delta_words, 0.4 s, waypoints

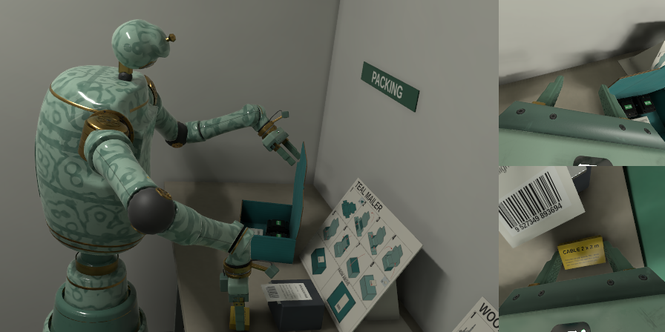R 62 851 1260, 14 99 1, 0 1 -100, 76. L 224 668 1954, 75 59 -30, -36 -1 -93, 67. Base. Camera 869, 3 34 94, 100 -10 0

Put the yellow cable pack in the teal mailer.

R right 1 up 2 near 1 tipaway 0 close 3 L right 0 B500500500
